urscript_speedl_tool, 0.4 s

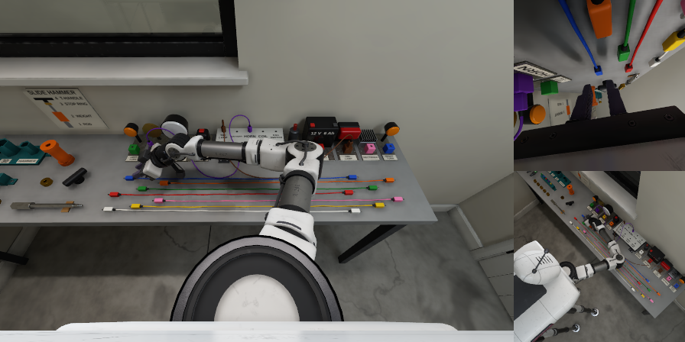R -411 596 418, -82 57 1, 0 1 -100, 24. Base. Head 0 55. Camera 1449, 0 82 57, 100 0 0

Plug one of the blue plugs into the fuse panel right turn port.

speedl(in_tool([-0.015, 0.000, 0.060, 0.00, 0.00, 0.00]), a=5)
rq_move(199)
set_base([0.000, 0.000, 0.000])
set_head([0.00, 0.00])
